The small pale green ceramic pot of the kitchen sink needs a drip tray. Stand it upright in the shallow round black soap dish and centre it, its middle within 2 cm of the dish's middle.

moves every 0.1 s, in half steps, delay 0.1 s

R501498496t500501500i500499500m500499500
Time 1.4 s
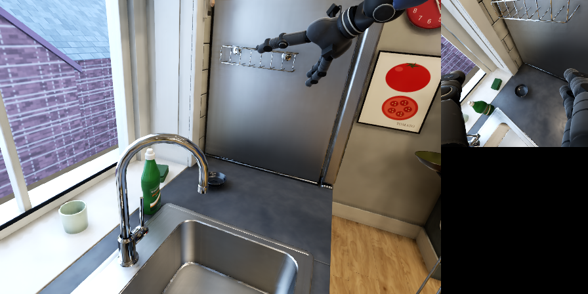C524 R549514436457554572589540523152t500408677i515590678m485590678e636396436

R485504494495502503500t500509500i500491500m500491500e498498491
R461514489490504508500t500512500i500488500m500488500e489496478
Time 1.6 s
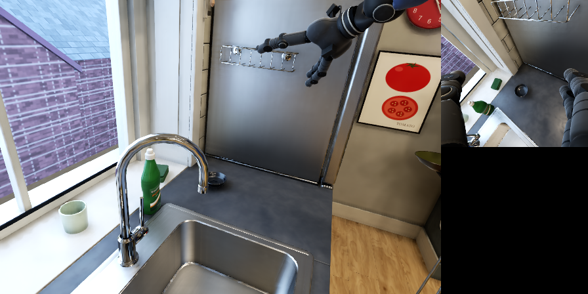C524 R549514436457554572589540523152t500409677i515589678m485589678e636396436

R433526486482508512500t500511499i500489499m500489499e466510497
R412538482474512514500t500508499i500490499m500490499e443530528
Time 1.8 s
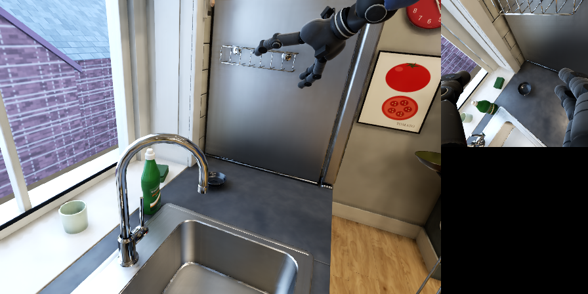C524 R544516435457556571588544519139t500418677i515580679m485580679e635395433

R400546485469514514500t500507500i500489500m500489500e434542544
R398546487469514516500t500506500i500488500m500488500e434548546
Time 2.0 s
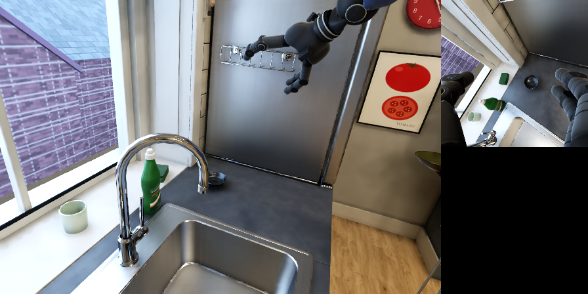C524 R534521434458561567586549510128t500423676i515574678m485574678e629398434

R398544485471514517500t500506500i500495500m500495500e434550544
R399542481471514517500t500507500i500495500m500495500e435552540
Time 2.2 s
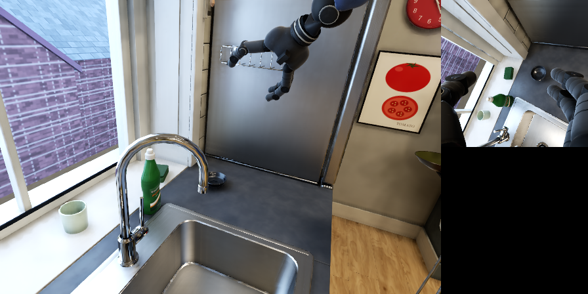C524 R523526433458566562584554499116t500427677i515566678m485566678e621402437

R404542480471514515500t500508500i500497500m500497500e438554539
R408540481472514513500t500500501i500495500m500495500
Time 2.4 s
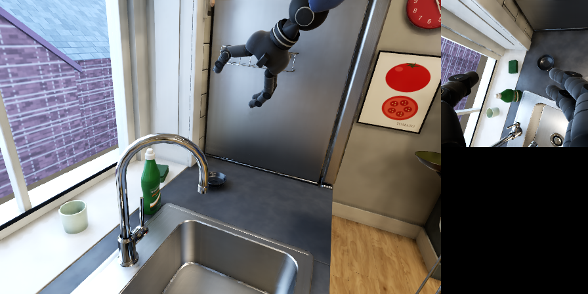C524 R512531431458570558581558488111t500431677i515565678m485565678e614407440

R409540484472514513500t500498500i500498500m500498500e438568552
R405542484472516513500t500499500i500498500m500498500e437574549
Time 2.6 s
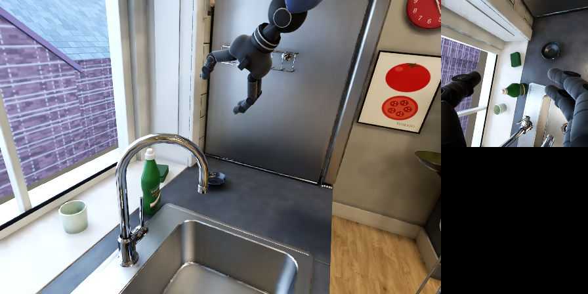C524 R503535429459574553578559478107t500432677i515562678m485562678e608413443

R400544485470518512500t500513500i500491500m500491500e436572538
R397546482470518512500t500503500i500499500m500500501
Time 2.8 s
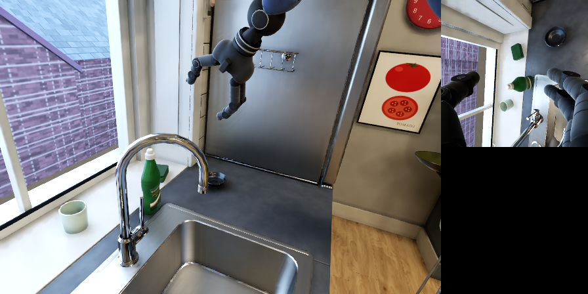C524 R493540428459578548573559467107t500432677i515562678m485562678e601420447

R398546480470518511500t500501499i500503500m500503500
R399548481470520511500i500505500m500505500
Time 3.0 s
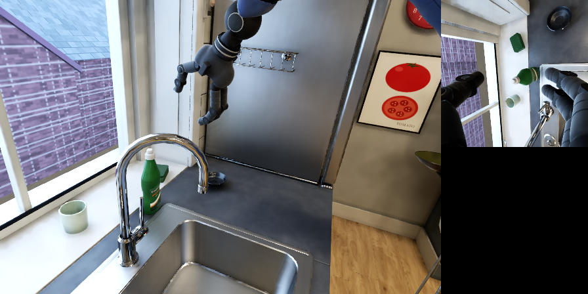C524 R482545426459581542569557456098t500438677i515558678m485559679e594426449

R401550483470520511500e438574514
R401552481470520511500
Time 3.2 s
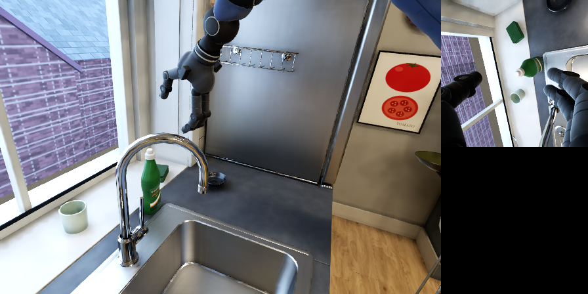C524 R471551424460584536563554444104t500436676i515562678m485562678e587434451

R404552480471522509500
R406554481471522509500
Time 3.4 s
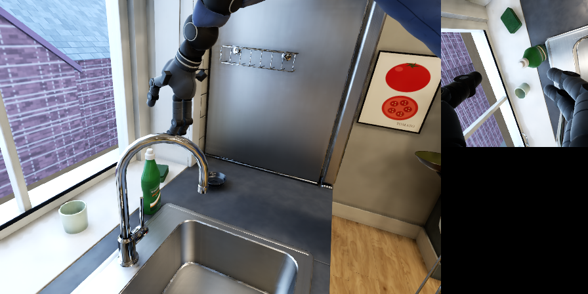C524 R461557422461587530557549434104t500436676i515562678m485562678e581440451

R406558479471522509500
R409562477471522507500e441590496
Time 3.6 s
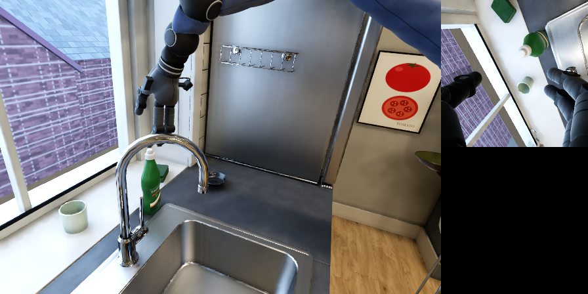C524 R451563420461589525551543425104t500436676i515562678m485562678e575449451

R410566473471522507500e441590488
R415568471472522505500
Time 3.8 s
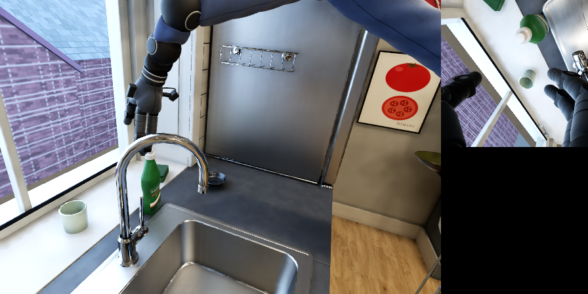C524 R441569418462591518544535417104t500436676i515562678m485562678e569457450

R421572470472522505500
R426578467472522505500
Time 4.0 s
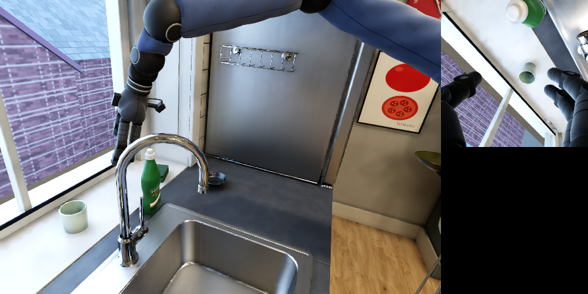C524 R432577415463592512536527411104t500436676i515562678m485562678e563466448

R430582466472522505500
R435586464472522503500
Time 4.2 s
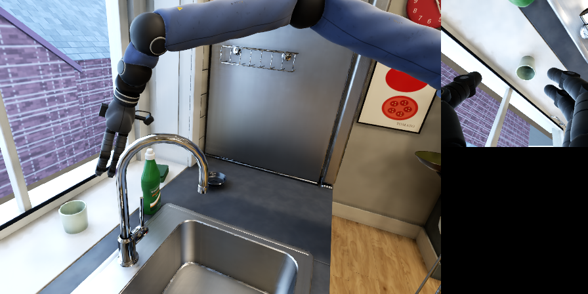C524 R424585411463593506529518406104t500436676i515562678m485562678e557476446

R443586466477522502500
R451584466481516501500e461594460
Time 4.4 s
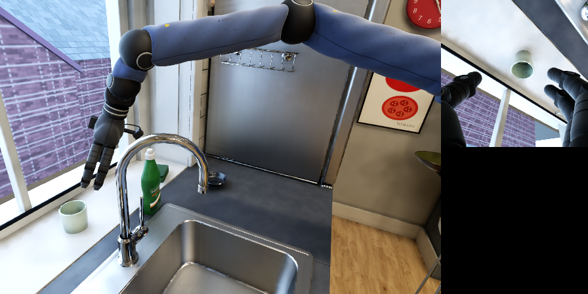C524 R417594408463593500521508403104t500436676i515562678m485562678e552487443

R462574473487512503500e469576462
R472558482493506502500
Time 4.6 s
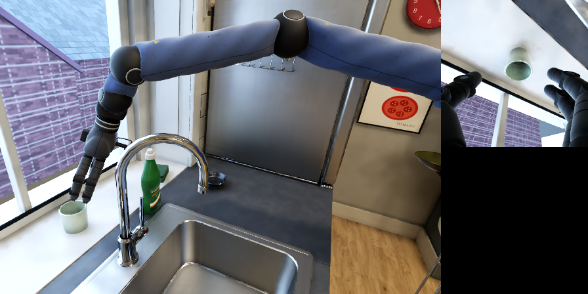C524 R412603405463593496516502401104t500436676i515562678m485562678e548496439

R484540489
R494520492
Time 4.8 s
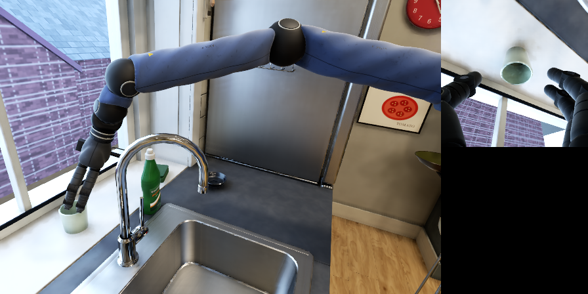C524 R410609403463593495514500401104t500436676i515562678m485562678e546501436

hold
hold
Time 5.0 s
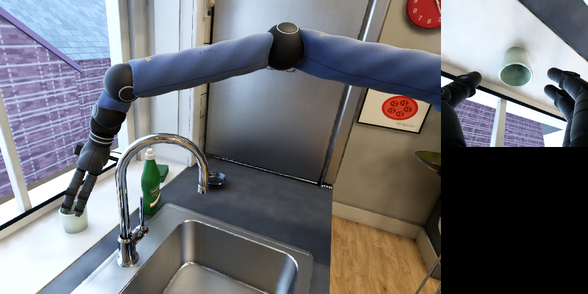C524 R409611403463593495514500401104t500436676i515562678m485562678e545504435

hold
hold
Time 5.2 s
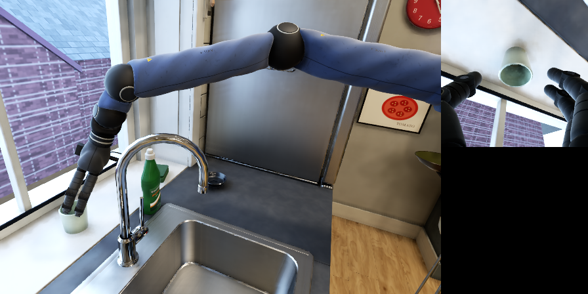C524 R409611403463593495514500401104t500436676i515562678m485562678e545504435

hold
R502496494
hold
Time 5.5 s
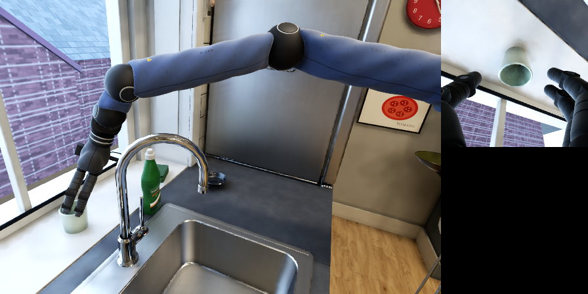C524 R409611403463593495514500401104t500436676i515562678m485562678e545504435

hold
hold
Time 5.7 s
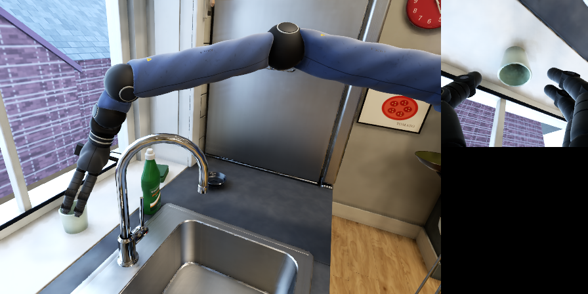C524 R409611402462593495514500401104t500436676i515562678m485562678e545504435

R493518496t500508500i500495500m500495500
R484540491
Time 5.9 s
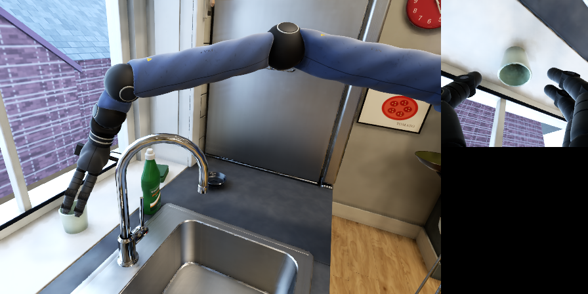C524 R409611402462593495514500401104t500436676i515562678m485562678e545504435

R480554490i500495500
R479548492499500502500t500502500i500495500m500495500
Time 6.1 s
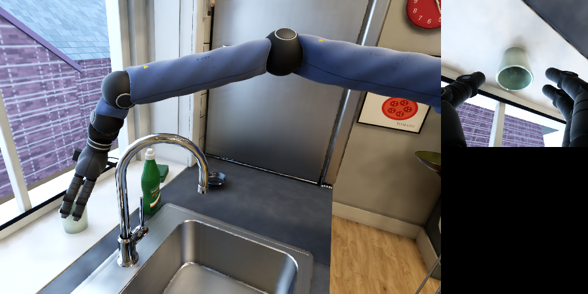C524 R407616402463593495514500401093t500442676i515558678m485558678e544508432

R485538496
R491528495
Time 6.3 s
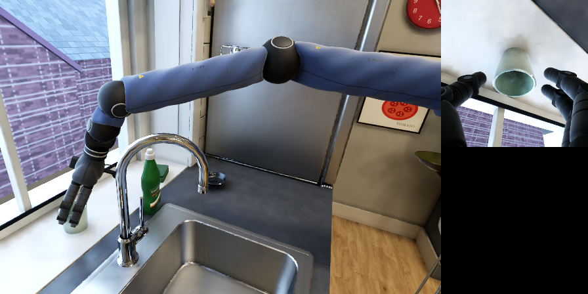C524 R404621401463593494514499401090t500443676i515556678m485556678e542512429

R497512497t500502500m500498500
Rt500503501i500496500m500497500
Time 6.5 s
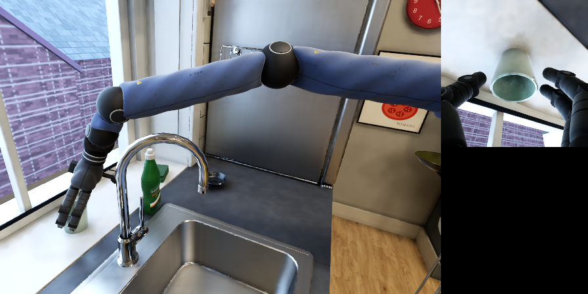C524 R403624401462592494514499401089t500443676i515554678m485554678e542515427

Rt500501500i500499500m500499500
Rt500501500
Rt500504500i500496500m500496500
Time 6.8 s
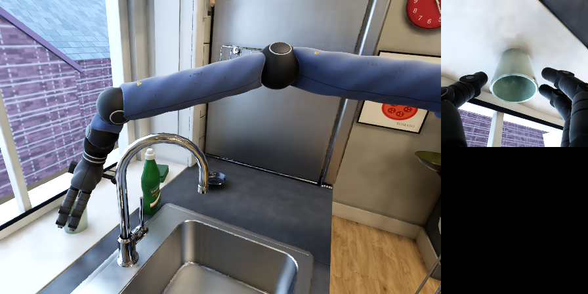C524 R403624401462592494514500401085t500445677i515552678m485553678e541516427

Rt500512500i500488500m500488500
Rt500512500i500488500
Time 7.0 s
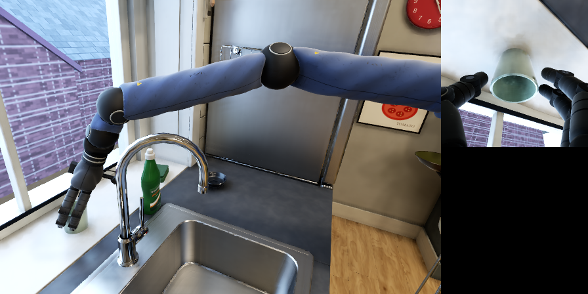C524 R403624401462592494514500401081t500447677i515551678m485551678e541516427

Rt500512500i500488500m500488500
Rt500503500i500498500m500498500
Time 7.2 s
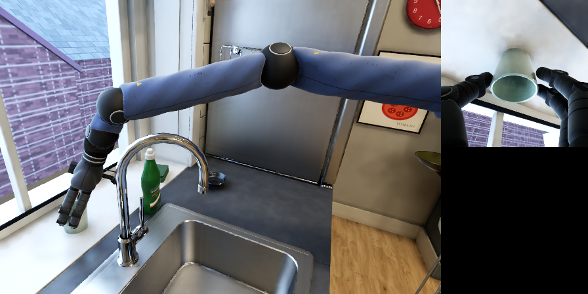C524 R403624401462592494514500401065t500455677i515542678m485543678e541516427

R503498497t500512497i500492498m500491498
Rt500524494i500484496m500482496
Rt500529492i500479495m500477495
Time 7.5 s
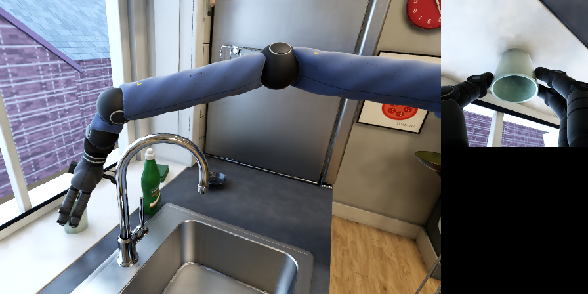C524 R403624401462592494514500401061t500457676i515540678m485542678e541516427

hold
Rt500530491i500477495m500474494
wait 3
R502496499
hold
hold
R503492497
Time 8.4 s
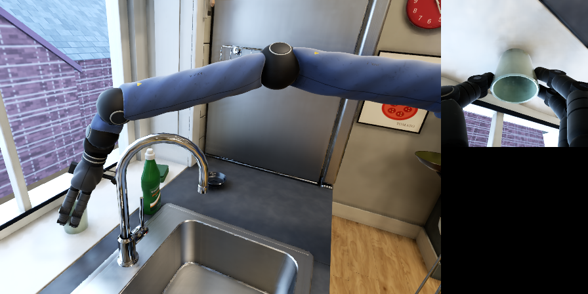C524 R403624401462592494514500401060t500458676i515539677m485542678e541516427

R503482497e495496486
R502470499e495482488
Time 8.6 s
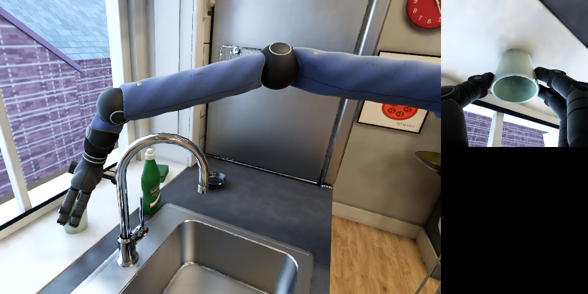C524 R403624401462592494514500401060t500458676i515539677m485542678e541516427

R502456499e495474488
R503450497e494472490
